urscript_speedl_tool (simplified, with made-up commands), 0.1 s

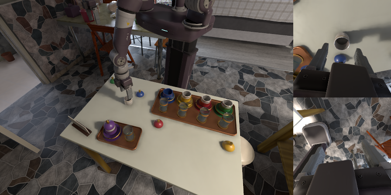R -383 334 1055, 0 100 0, -69 0 72, 94. L -133 542 529, 1 100 0, -62 0 79, 66. Base. Camera 1433, -3 74 67, 100 4 0

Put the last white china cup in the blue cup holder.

right: speedl(in_tool([0.000, 0.000, 0.000, 0.00, 0.00, 0.00]), a=5)
right: rq_move(0)
left: speedl(in_tool([0.000, 0.004, 0.069, 0.00, 0.00, 0.00]), a=5)
left: rq_move(75)
set_base([0.000, 0.000, 0.00])
